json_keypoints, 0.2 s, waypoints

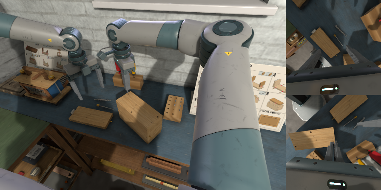R 594 77 188, 0 1 -100, 71 70 0, 6. L 539 247 167, 0 0 -100, 87 -50 -1, 109. Base. Camera 131 -166 636, 67 24 -70, 30 -95 -4
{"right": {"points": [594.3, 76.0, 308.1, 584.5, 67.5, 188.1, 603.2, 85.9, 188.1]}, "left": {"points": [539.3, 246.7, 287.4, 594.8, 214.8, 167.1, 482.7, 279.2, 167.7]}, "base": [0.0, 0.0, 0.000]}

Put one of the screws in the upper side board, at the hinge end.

{"right": {"points": [594.5, 75.6, 300.1, 587.0, 69.3, 180.1, 601.3, 83.3, 180.1]}, "left": {"points": [539.3, 246.8, 287.3, 594.8, 214.9, 166.9, 482.7, 279.3, 167.6]}, "base": [0.1, 0.2, 0.000]}
